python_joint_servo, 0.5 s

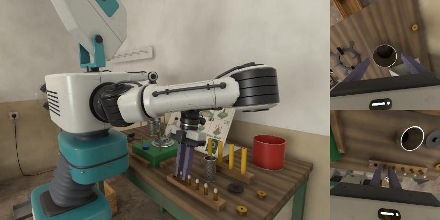R joints 108 62 -116 135 -80 81 69, 266 -238 43, -21 0 -98, 0 -100 0, 24. L joints 104 43 -103 68 101 -91 -81, 568 335 126, 0 0 -100, 97 -26 0, 118. Torso joints 317. Base. Camera -178 -694 398, 62 76 -18, 77 -64 -3
right.servo_j([1.882, 1.087, -2.022, 2.354, -1.390, 1.422, 1.201])
right.gripper.move(0.024)
left.servo_j([1.819, 0.745, -1.801, 1.178, 1.758, -1.583, -1.422])
left.gripper.move(0.118)
torso.move(0.317)
base.move(0.000, 0.000, 0.000)

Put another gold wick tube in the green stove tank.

right.servo_j([1.887, 1.088, -2.017, 2.355, -1.382, 1.427, 1.201])
right.gripper.move(0.000)
